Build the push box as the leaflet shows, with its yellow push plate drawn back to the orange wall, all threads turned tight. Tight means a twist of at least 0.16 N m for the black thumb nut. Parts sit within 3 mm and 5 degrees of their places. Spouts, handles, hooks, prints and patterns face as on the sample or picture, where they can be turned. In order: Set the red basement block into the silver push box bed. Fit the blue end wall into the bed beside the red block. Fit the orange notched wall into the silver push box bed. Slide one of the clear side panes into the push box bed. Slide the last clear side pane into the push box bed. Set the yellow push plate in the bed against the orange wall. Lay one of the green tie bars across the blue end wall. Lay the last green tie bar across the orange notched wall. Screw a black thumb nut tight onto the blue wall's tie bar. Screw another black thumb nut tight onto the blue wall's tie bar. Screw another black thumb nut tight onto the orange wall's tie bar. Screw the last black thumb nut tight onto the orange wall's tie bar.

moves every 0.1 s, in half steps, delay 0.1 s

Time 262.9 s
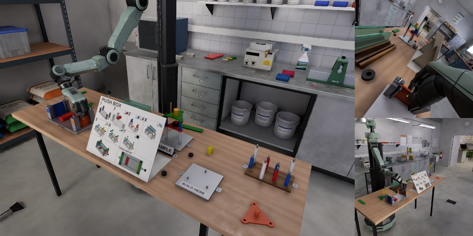C530 R366660537501600498584498445004t519545649i530567650m508567650r487551568e393595616

Rt500495500i500505500m500505500r500499503
Rr500498507
Rr500497508
R500488500i500502500m500501500r500498507
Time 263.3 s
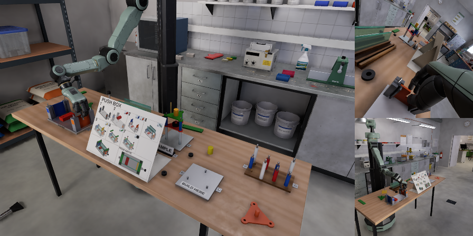C530 R366660537501600498584498445013t519540649i530572650m508572650r487549574e393595616

R500470500t500498500i500503500m500503500r500499505
R508456504500504500500
R520446510500514500500r500500502
R530444516500522500500
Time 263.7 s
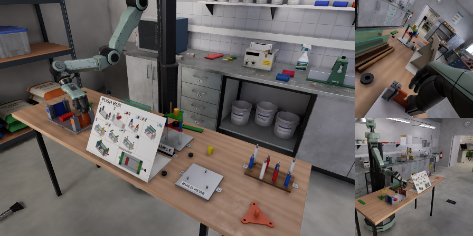C530 R367653538500600498582499443017t519538649i530574650m508575650r487548579e394596617

R540454522502526498500
R548466524502532498500
R550474526502534498500
R550480528500536498500
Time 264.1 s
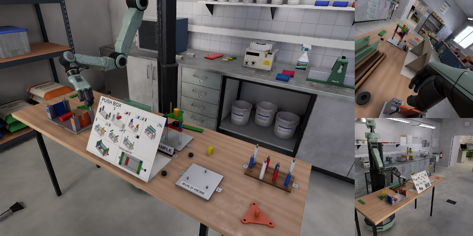C530 R378642543500600499565499424018t519538649i530575650m508575650r487548579e406607629

R550484528500536500500
R552488528502536500500
R552492528502534498500
R552496528500534498500
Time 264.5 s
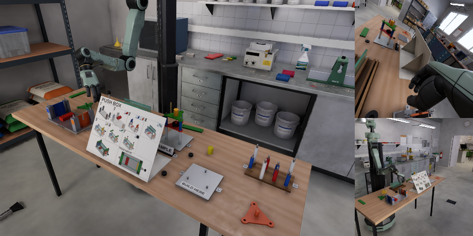C530 R389639549500600499542499409018t519538649i530575650m508575650r487548579e418614641

R552496528500536500500
R552498528500534500500
R552500530500534500500
R552502530502534498500
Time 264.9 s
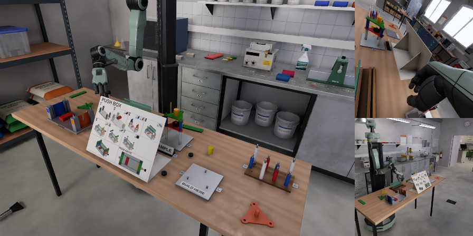C530 R399639555500600499519499402018t519538649i530575650m508575650r487548579e426617651

R552502528502534498500
R552504528500534500500
R552504530500534500500
R552504530500534500500
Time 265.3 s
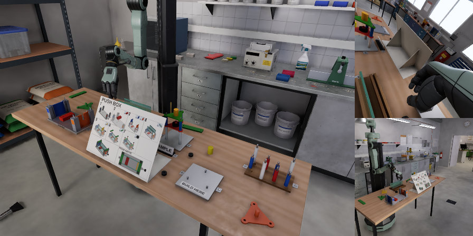C530 R411640562500600499492499400018t519538649i530575650m508575650r487548579e435618664

R550506530500534500500
R550508528502534498500
R548512526502532498500
R546518524500530500500
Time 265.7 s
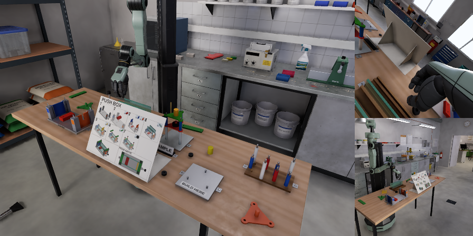C530 R422641568500600500466500406018t519538649i530575650m508575650r487548579e436618676

R542526522500528500500
R536536520500524498500
R522538514500514498500
R508534506
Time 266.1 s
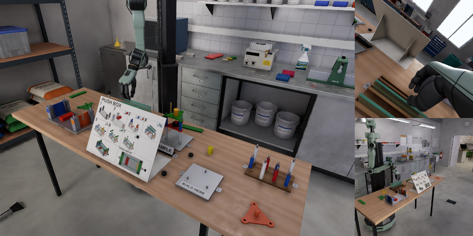C530 R431648573500600499447499415018t519538649i530575650m508575650r487548579e433617683

R500520500
R498508500502500500500
hold
hold
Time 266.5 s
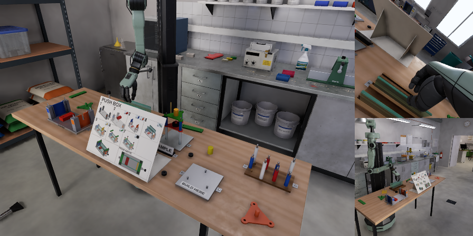C530 R431651573500600500447500415018t519538649i530575650m508575650r487548579e433617684

hold
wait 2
R500518498
R502538498
R502546500
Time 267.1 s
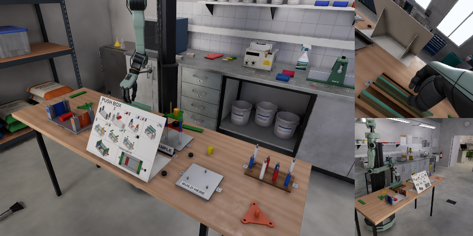C530 R431655573500600500447500415018t519538649i530575650m508575650r487548579e433616684

R500544500
R500534500
R500524500
R500512500
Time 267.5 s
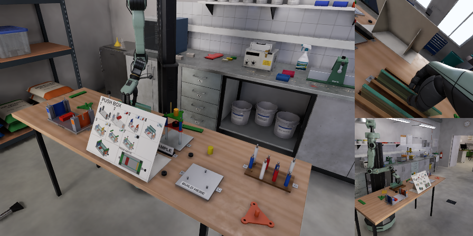C530 R431663573500600500447500415018t519538649i530575650m508575650r487548579e432616685

hold
hold
Rt501505500i500497500m500496500
Rt501506500i500495500m500495500
Rt500506500i500495500m500495500
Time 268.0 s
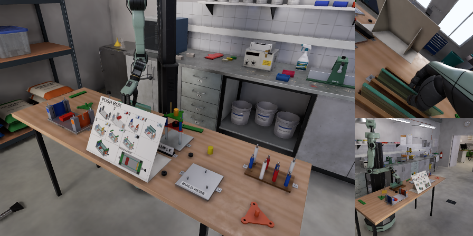C530 R431663573500600500447500415011t519542649i531572650m508572650r487548579e432616686

Rt500505500i500495500m500495500
Rt500505500i500495500m500495500
Rt500505500i500495500m500494500
Rt500502499i500499499m500499499
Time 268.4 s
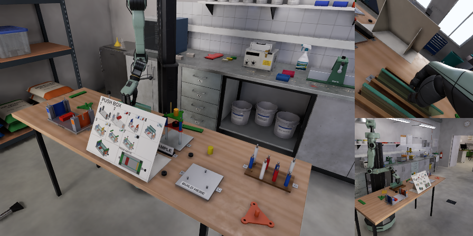C530 R431663573500600500447500415003t519545650i531567651m509567651r487548579e432616686

Rt501507497i499498498m499498498r500501499
Rt501511496i499496498m499496497r500500497
Rt501512495i499494498m499494497r500500496
Rt501511496
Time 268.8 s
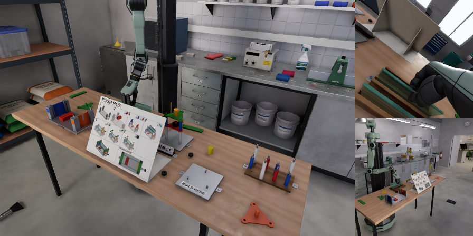C530 R431663573500600500447500415001t519547648i531567650m508567650r487548577e432616686

Rr500500497
Rr500500497
Rm500495498r500500497
Rr500501497
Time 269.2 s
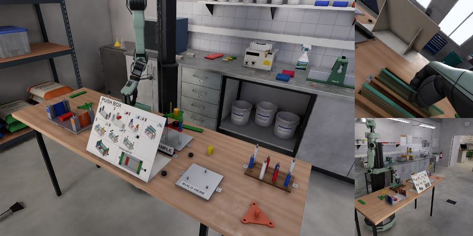C530 R431663573500600500447500415001t519547648i531567650m508567650r487548573e432616686

R500492500r500501497
R500480500
R494460498r500501497
R482440496
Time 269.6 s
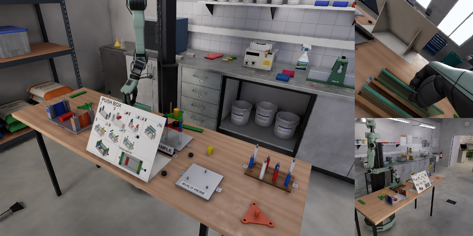C530 R431659573500600500447500415001t519547648i531567650m508567650r487549570e433616685

R458432490
R430438482r500502499
R412448476500500500500
R404454472
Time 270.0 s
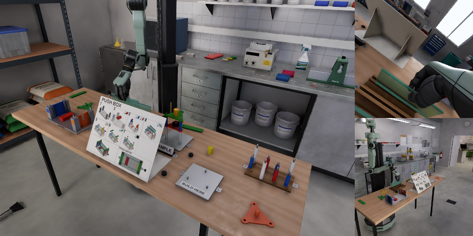C530 R417645569501600500447500415001t519547648i531567650m508567650r487552567e436617678

R402458472500500500500
R404460474
R404460474
R402462474
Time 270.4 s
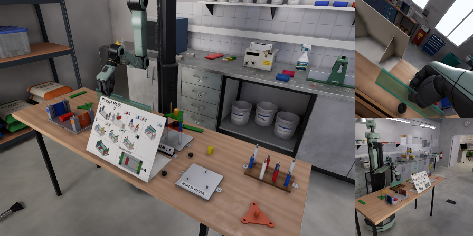C530 R395636563502600500448501415001t519547648i531567650m508567650r487552567e434618662

R400464472498500500500
R400468470
R400470470
R400474470
